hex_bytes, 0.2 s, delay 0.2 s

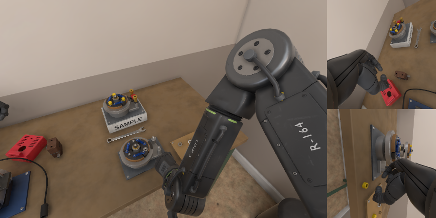R 26 503 251, 37 77 52, -81 0 58, 13, tips 14 21 91, 14 58 91, 5 37 63, -8 34 56, -18 33 50. L -441 305 270, 0 100 0, -28 0 -96, 4, tips 15 -27 91, 15 -51 91, 6 -36 63, -8 -34 55, -18 -33 50. Base. Camera 550, 0 68 73, 100 0 0

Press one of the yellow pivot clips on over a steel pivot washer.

8178058197EF7ED7F4D2E8008008008008008008008008008008008008008008007FD804800800800800F44800800800800800800800800800800800800800800800800800800
